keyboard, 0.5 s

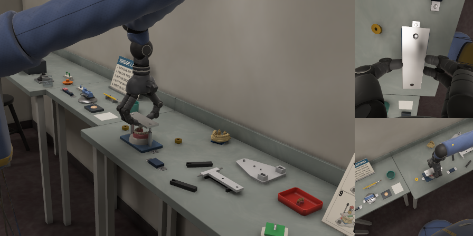R -111 508 1357, 0 100 0, -80 0 -60, 45, tips 0 -35 159, 15 32 160, -15 32 160. Camera 1413, 1 34 94, 100 -4 0

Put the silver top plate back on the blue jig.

> a1 f5 s1 x15
